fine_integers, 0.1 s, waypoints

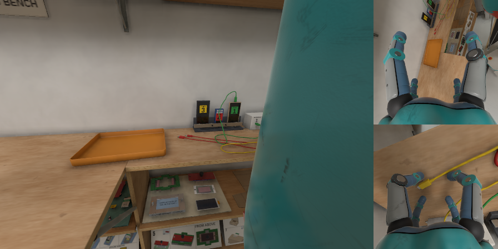R -8 -790 19, 4 -10 -99, 93 -36 8, 64, tips 0 -38 123, 37 0 123, 0 39 123, -40 0 123. L 343 41 443, 6 -83 -55, -100 -2 -9, 126, tips 0 73 123, 73 0 123, 0 -73 123, -73 0 123. Base. Head -57 20. Camera 126 -78 281, 51 -79 -34, -84 -54 0
-818,-79035,1902,25022,17158,-313,6404,0,-3809,12276,3707,0,12309,0,3935,12316,-3954,0,12326,34269,4066,44276,16245,-16755,9677,12610,0,7273,12311,7281,0,12307,0,-7281,12307,-7281,0,12308,0,0,0,-10007,3499

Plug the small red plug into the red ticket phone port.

-397,-78765,2902,25079,17048,-283,4966,0,-2709,12276,2507,0,12309,0,2935,12316,-2954,0,12326,34251,4063,44331,16244,-16757,9681,12610,0,7274,12311,7282,0,12307,0,-7282,12307,-7282,0,12307,55,-6,9,-9901,3444
